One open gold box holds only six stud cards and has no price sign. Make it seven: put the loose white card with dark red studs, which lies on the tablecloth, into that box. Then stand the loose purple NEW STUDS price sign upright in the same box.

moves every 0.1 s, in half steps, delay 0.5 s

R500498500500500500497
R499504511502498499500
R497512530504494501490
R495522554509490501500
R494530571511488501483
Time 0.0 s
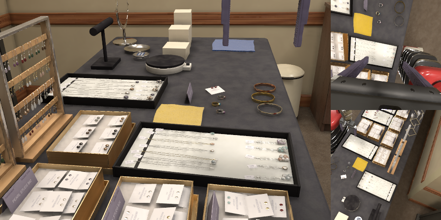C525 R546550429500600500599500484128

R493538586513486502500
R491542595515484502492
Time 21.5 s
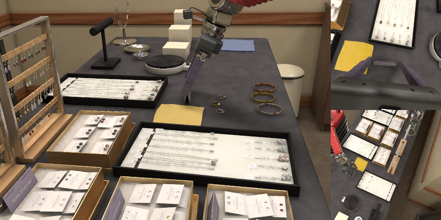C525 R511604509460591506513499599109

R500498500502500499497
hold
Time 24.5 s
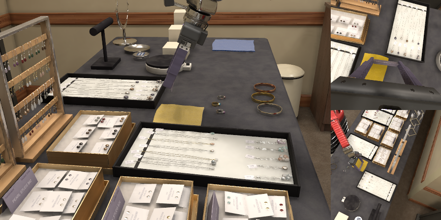C525 R496591488460591504510500599090

R433498410
R430500408
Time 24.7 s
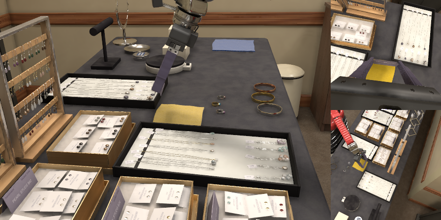C525 R489590479460591505511500599090

R431504410500502500500
R436508413
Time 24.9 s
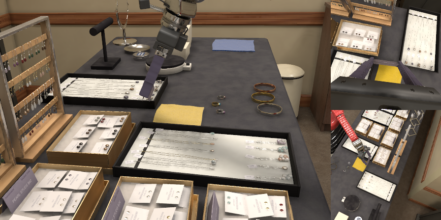C525 R482589469460591505512499599090

R442510419
R451506435501500502500
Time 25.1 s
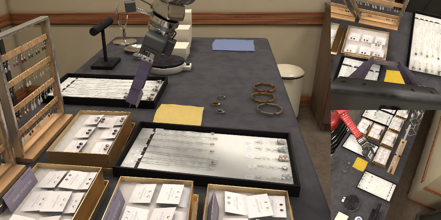C525 R475589459460591505513500599090

R462504451
R476504470
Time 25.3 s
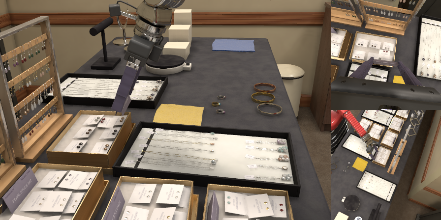C525 R467589449460592505513500599090

R488502483
R495500491
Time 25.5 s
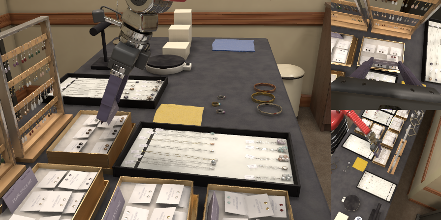C525 R461591440460592506514500599090

hold
hold
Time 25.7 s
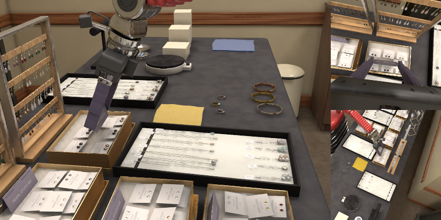C525 R456591433460591506514500599090

R500498500500502500500
hold
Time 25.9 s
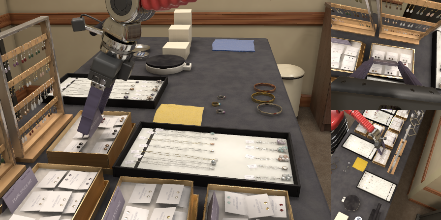C525 R454592431460591506514500599090

R500504500
R501516502
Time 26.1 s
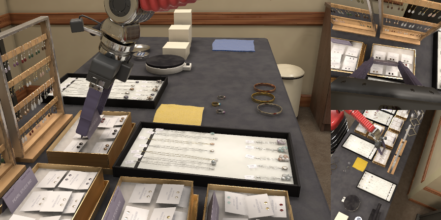C525 R453592430460591506514500599090

R501528502500498500500
R500530500
R500524500
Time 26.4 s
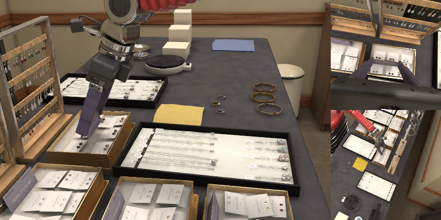C525 R453592430460591506515500599090

R498514501
R496506501
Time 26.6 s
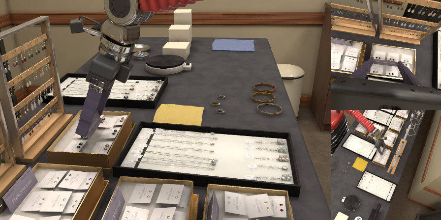C525 R453593430460591506515500599090

R496502499
hold
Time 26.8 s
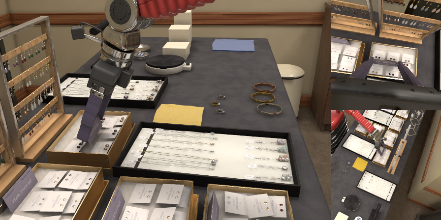C525 R453597430460591506514500599090

hold
hold
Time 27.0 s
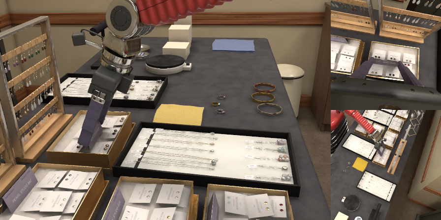C525 R453599430460591506514500599090

hold
R500498500500500500508
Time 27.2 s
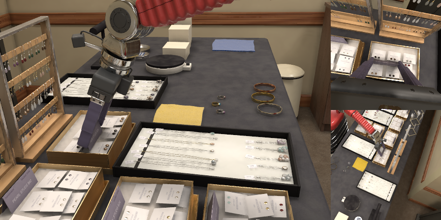C525 R453600430460591506514500599090

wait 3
R502496499
R506484500
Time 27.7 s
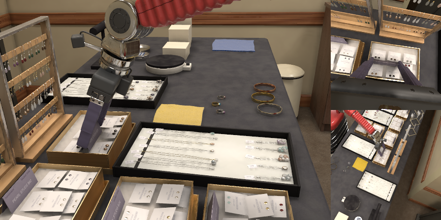C525 R453600430460591506514500599090

R510470499
R518454497
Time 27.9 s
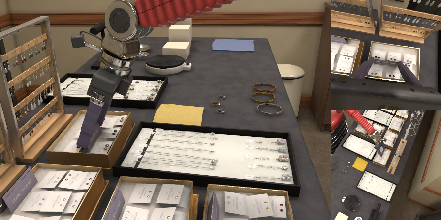C525 R453600430460591506514500599097

R524444495500500500514
R534434496
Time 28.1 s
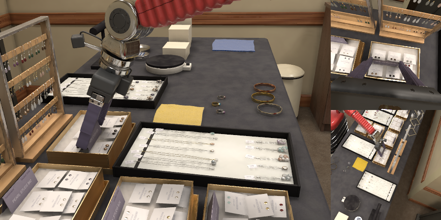C525 R453600430460591506514500599098

R544432493499500498524
R546436492
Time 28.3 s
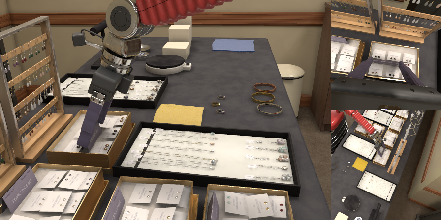C525 R454598430460591506514500599098

R542448493499500498530
R534460496
